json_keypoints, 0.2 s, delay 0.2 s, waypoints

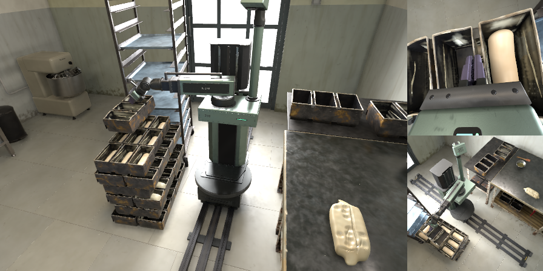R 114 -595 841, -1 -72 -70, -100 1 0, 3. Camera 1349 276 1484, -80 -25 -54, -28 96 -3
{"arm": {"points": [115.4, -508.8, 924.9, 125.5, -595.1, 841.4, 102.7, -594.8, 841.5]}}

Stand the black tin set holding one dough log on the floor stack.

{"arm": {"points": [115.2, -509.2, 896.9, 124.1, -595.8, 813.7, 104.1, -595.6, 813.7]}}
